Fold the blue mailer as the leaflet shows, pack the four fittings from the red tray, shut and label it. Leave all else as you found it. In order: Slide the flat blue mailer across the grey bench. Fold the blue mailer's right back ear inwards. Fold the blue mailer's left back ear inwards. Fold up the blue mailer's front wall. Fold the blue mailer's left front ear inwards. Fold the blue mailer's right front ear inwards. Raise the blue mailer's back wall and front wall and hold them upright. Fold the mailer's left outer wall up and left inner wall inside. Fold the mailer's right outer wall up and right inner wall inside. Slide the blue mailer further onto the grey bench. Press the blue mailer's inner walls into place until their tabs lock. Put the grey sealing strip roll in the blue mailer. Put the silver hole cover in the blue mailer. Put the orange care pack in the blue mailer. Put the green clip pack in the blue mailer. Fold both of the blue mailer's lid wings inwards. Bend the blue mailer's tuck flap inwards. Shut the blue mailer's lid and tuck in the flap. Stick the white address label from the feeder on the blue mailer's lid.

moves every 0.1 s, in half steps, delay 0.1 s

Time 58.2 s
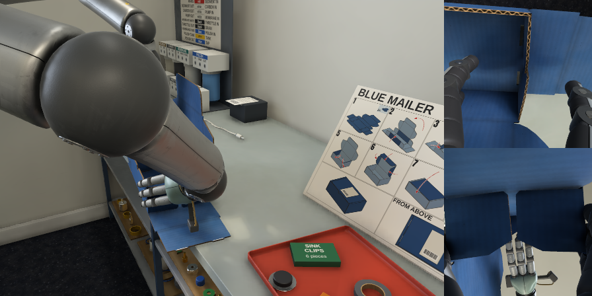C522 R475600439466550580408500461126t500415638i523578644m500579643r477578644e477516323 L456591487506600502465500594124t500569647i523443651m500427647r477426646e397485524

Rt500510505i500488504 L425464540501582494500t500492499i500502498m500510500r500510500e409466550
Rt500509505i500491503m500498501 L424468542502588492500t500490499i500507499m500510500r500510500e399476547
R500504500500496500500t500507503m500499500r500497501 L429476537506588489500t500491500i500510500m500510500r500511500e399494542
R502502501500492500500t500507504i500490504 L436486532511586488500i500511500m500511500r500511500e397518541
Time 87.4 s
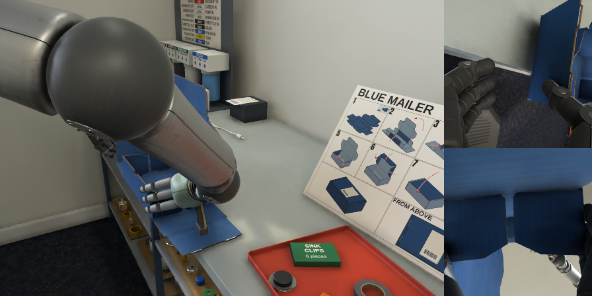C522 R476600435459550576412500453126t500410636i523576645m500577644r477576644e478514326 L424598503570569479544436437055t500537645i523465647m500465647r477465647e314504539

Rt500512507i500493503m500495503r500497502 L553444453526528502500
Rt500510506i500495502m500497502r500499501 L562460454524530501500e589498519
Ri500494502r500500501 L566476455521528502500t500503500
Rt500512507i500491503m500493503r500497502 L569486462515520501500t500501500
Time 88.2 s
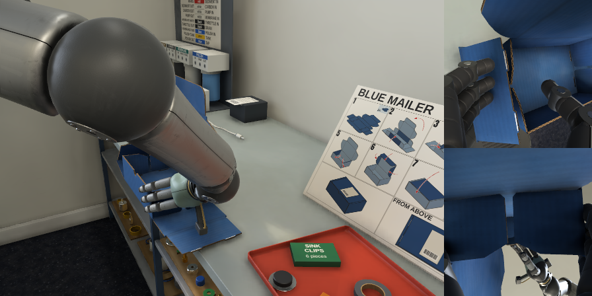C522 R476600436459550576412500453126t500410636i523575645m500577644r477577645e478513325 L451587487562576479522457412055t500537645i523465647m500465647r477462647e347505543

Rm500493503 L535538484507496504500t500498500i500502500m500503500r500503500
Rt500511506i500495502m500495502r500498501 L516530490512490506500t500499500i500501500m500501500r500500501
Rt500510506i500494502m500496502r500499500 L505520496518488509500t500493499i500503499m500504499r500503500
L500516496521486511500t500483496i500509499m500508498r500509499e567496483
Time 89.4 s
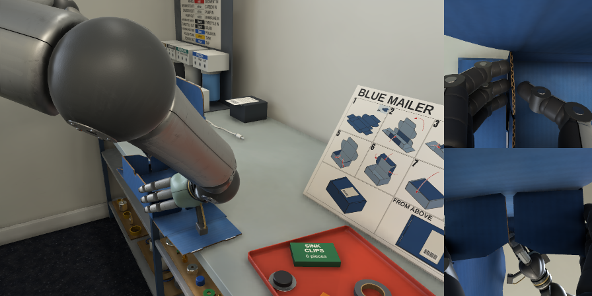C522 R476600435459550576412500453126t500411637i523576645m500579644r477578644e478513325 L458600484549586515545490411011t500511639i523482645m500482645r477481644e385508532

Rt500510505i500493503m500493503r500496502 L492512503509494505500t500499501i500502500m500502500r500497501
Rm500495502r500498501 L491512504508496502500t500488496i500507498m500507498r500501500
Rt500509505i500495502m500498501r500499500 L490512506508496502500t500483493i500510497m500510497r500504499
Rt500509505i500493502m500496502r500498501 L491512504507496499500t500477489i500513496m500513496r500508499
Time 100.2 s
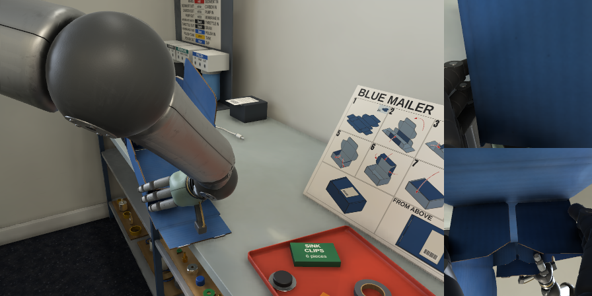C522 R476600435461553575411499454126t500412637i523565648m500577645r477579643e478512325 L442589484549582470522456413076t500548645i523448647m500455647r477460647e347504543

R499500497497498496500 L495498509503496508500t500510499i500493500m500493500r500493500
R497500496496498495500t500511506m500493503r500490505 L495504509t500511499i500491500m500491500r500491500
R496500495492498494500i500499501r500489505 L496512507498498504500t500507499i500494500m500494500r500494500
R495500497490498493500t500510506i500501500m500495502r500492504 L495518509495498504500t500507499i500493500m500493500r500493500
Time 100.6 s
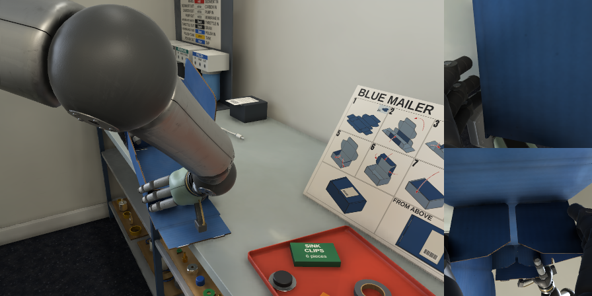C522 R476600435462557573411499455126t500411637i523564648m500576645r477579643e479511325 L442590486547584473526458413097t500560644i523439647m500446647r477451647e348503543

R496498500491496491500t500509505i500502500m500499500r500495502 L495516509495500504500
R496498500491496491500t500508505i500503499m500502499r500497501 L497516510495500504500t500506499i500493500m500493500r500493500
R495498502493496492500t500507504i500504499m500504499r500498501 L498516508495500504500i500496500
R495498502493496492500t500506504m500504498r500499501 L496516507495500504500r500496500
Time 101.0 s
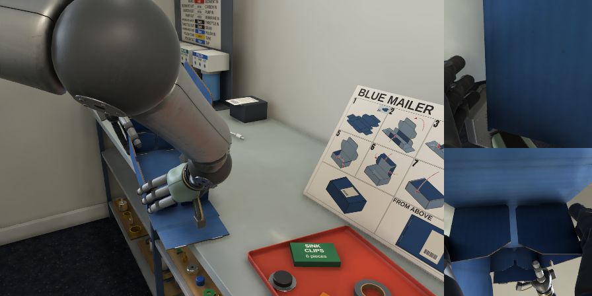C522 R476601434465564568411500455126t500412637i523566648m500576645r477581642e479508326 L441594488545584471528456415109t500565643i523431647m500439647r477444647e347504543

R495498502490496493500t500505503i500503499m500503498r500499501 L496518507495498504500t500499501i500501500m500501500r500497500
R497498501490498493500 L498518508495498504500t500495502i500505500m500499500
R497500501492498494500m500502499 L496516507496498503500i500508500
R498500499495498497500t500502501r500498501 L497508505i500501500m500500499
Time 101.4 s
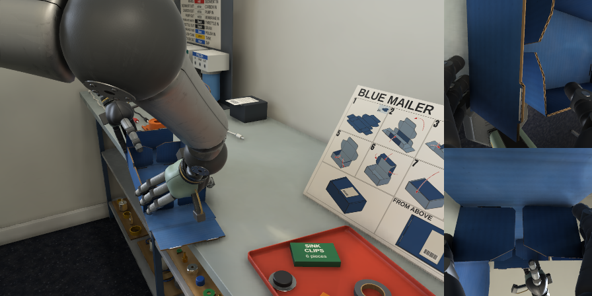C522 R475601435467570563412501453126t500414639i523569647m500579643r477583642e480506329 L441599490543585469530454417110t500564644i523434647m500437647r477440647e348506543

R498498499496500498500 Lt500488502i500501501m500506501r500505500
Ri500501500 Lt500477502i500506503m500512502r500511501
Rr500498501 Lt500469500i500514503m500516502r500516501
R498498499r500496501 Lt500477499i500511502m500512501r500512501
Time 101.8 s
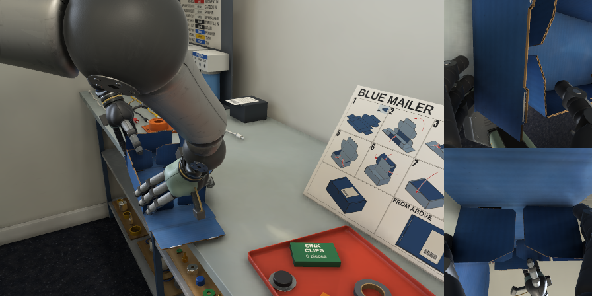C522 R475601435468572562412501453126t500414639i523570647m500581643r477584641e481505330 L441599491543585469531454417089t500550647i523438649m500443648r477445647e347506543

Rt500503502i500499500m500499501r500494503 Lt500488499i500507500m500509500r500509500
Rt500504502i500498500m500498501r500492504 Lt500526499i500495497m500490498r500487499
Rt500505503i500497501m500497501r500489505 Lt500532497m500487497r500483498
Rr500491504 Li500494497m500486497r500486498
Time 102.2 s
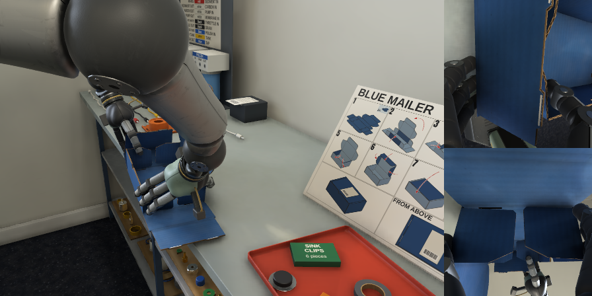C522 R475601435468572562412501453126t500414639i523569647m500580643r477584641e481505330 L441599491543585469531454417083t500546647i523444648m500446648r477448648e347506543

Lt500510498i500497498m500496499r500495499
Ri500499500r500494503 Lt500500499m500501501r500501500
Ri500500499m500501500r500496502 Lt500497500i500499499m500503501r500501500
Rt500503501i500501499
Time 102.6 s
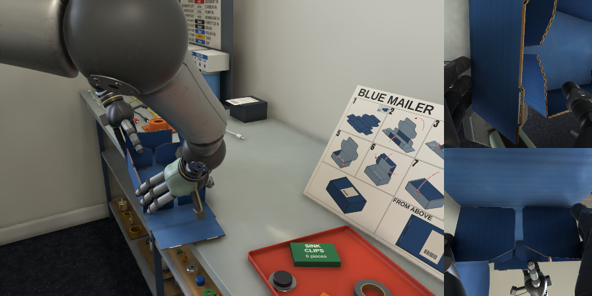C522 R475601435468572562412501453126t500415640i523567648m500578644r477582642e481505330 L441599491543585469531454417106t500562644i523439646m500439646r477440646e347506543

Ri500502499m500502499r500497501 L500496496500504500500t500497500i500504500m500501500r500503500
Rt500502501 L504488484500516496500t500496501i500504501m500502500
Rr500497501 L510480476502522492500t500489502i500508502m500506501r500506501e518488500
L514474473502514488500t500479501i500513502m500512501r500510501
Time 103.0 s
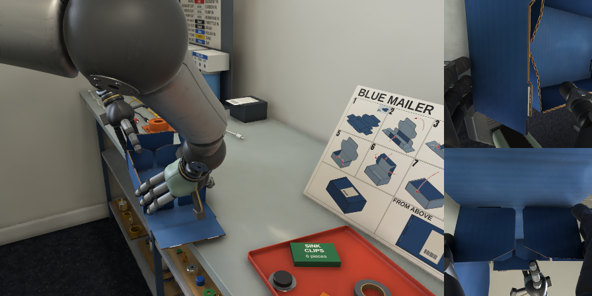C522 R475601435468572562412501453126t500415639i523569647m500579643r477583641e481505330 L441598489542584466524453415102t500559645i523439646m500439646r477443646e348506543

Rt500504502r500495502 L516474470501506485500t500479501i500515502m500513502r500510501
Ri500499501m500499501r500493504 L518478466499504484500t500476499i500518502m500515502r500512501
Rt500505503m500498501r500492504 L520484470500504482500t500487499i500512501m500507501r500506501
Rt500506503i500497501m500497502r500490505 L522492475501502480500t500489499i500510501m500506501r500505501
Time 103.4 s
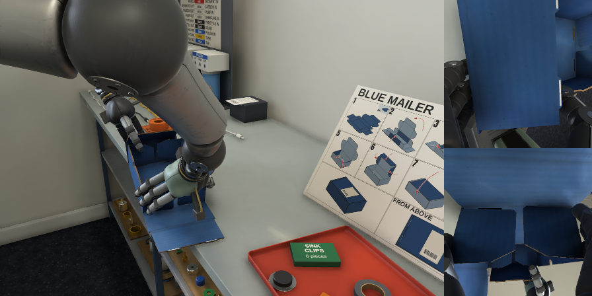C522 R475601435468572562412501453126t500415639i523569647m500579643r477583641e481505329 L445593483549579465514453413066t500536646i523449647m500452648r477454648e349505543

Rt500507504i500496501m500496502r500486506 L520498479500502482500t500492498i500511500m500506500r500504500
Rr500488505 L513498484499504488500t500495499i500511501m500506500r500504500
Rr500491504 Lt500488496i500525498m500520497r500519497
Rt500506503i500501500m500501500r500495502 Lt500497498i500521498m500517498r500515498
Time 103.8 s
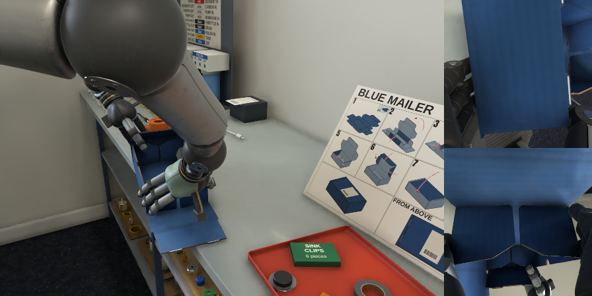C522 R476601434469572562411502454126t500415639i523565648m500576645r477579643e481505329 L449593481556575466510453412063t500530645i523447647m500450648r477452648e349507543

Rt500505502i500502499m500502499r500498501 Lt500503500i500518499m500513499r500512499
Rt500504502i500503499m500503499r500498501 Lt500508501i500513499m500508499r500506499
Rt500503502i500503499m500502499r500499501 Lt500508502i500512500m500507500r500505500
Rm500502499r500499501 Lt500506501i500511500m500506500r500503500
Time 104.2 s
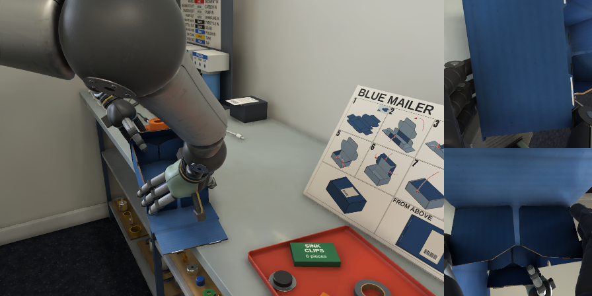C522 R476601434469572563411502454126t500414638i523567648m500578644r477581642e481505328 L448593481556576467511453412064t500535644i523451646m500454647r477457646e349507543

Li500510500m500506500r500503500
Lt500502500m500505500
Ri500501499m500501499r500498500 Lt500501500i500509500
Rt500504502 Lt500501500
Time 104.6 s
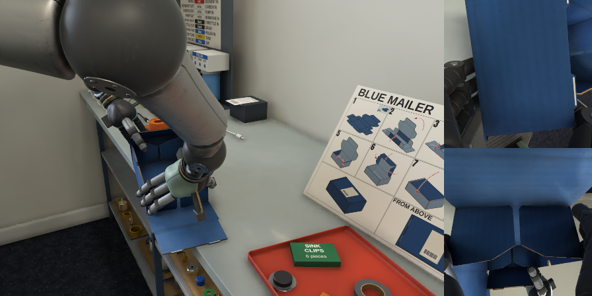C522 R476601434469572562411502454126t500413638i523569647m500579644r477582642e481505329 L449593481556575466510453412071t500541645i523450646m500453647r477455646e349507543

Rr500499500
Rr500498501
Rt500506503i500498501m500498501r500494503 L503496495496502498500r500504500
Rt500508504i500495502m500495502r500489505 L502496501492498503500
Rt500512506i500492502m500492503r500485506 L502496505488494505500t500500501
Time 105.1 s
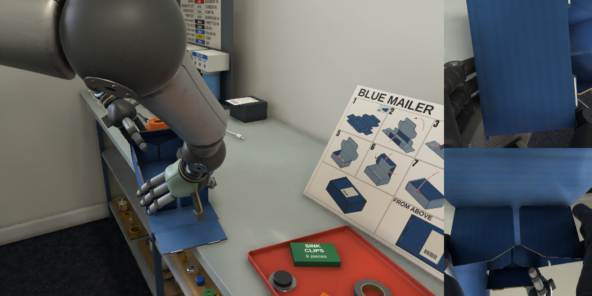C522 R476601434469572562411502454126t500414638i523568647m500579643r477581642e481505329 L449593481556575465511452413072t500542645i523451646m500453647r477455646e349507543

Rt500512506i500492502m500492503r500485506 L503496508487492507500m500505500
Rt500510505i500496501m500496502 L503496511486492509500i500507500
Rt500508504i500501500m500501500r500490504 L503496511486492511500t500499500
Rt500505503i500504499m500504499r500493503 L501496512485494508500t500499500i500503500m500502500r500502500
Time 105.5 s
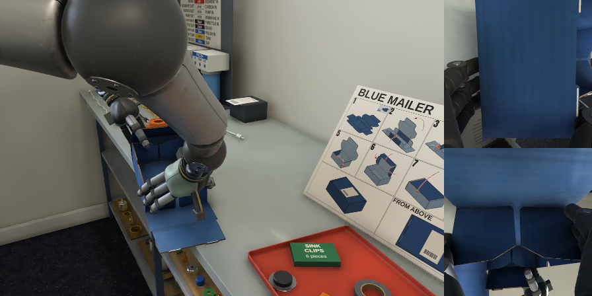C522 R475601434468572562411501454126t500416640i523561649m500572646r477579643e481505329 L449593484553576462520445419071t500543645i523454646m500454647r477455646e349507543

Rt500504502i500505499m500505498r500496502 L498496517483498502500t500500499i500499500m500499500r500501500
Rt500504502i500505499m500504498r500497501 L493496521479502501500t500501500i500498500r500499500
Rt500503502m500503498r500498501 L492496523478502500500m500498500
Ri500503499m500503499r500499501 L494498520482502500500t500502500i500498500m500498500r500498500
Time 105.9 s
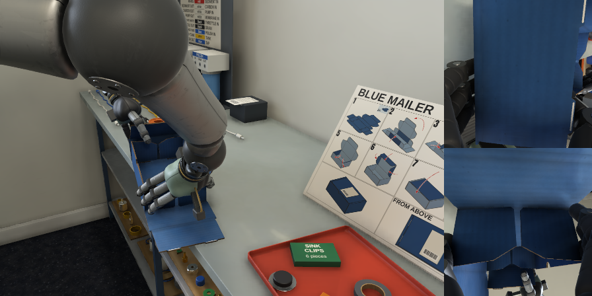C522 R475601435468572562412501453126t500416639i523566648m500577644r477580643e481505329 L449592487552571452522435427072t500543645i523453646m500454647r477455646e346507543

Rr500499501 Lt500502500i500498500m500498500r500498500
Rt500502501 L497498501498500499500t500505500i500495500m500495500r500495500
Ri500501500r500498501 L498498499t500510500i500491500m500492500r500492500
Lt500510500i500493500r500494500
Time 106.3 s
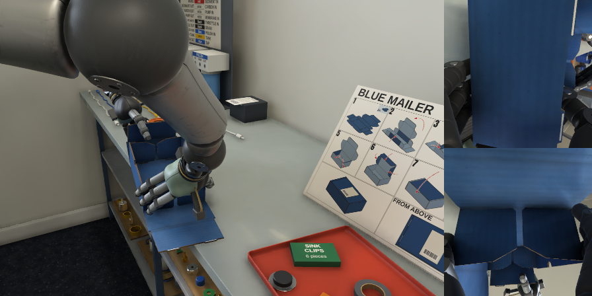C522 R475601435468572562412501453126t500416640i523569647m500579644r477583642e481505330 L448592489552568448521431431078t500546645i523449646m500450647r477451647e344508543

Rt500501501i500501500m500501500 Li500497500m500496500
hold
L496500498
Lm500501500
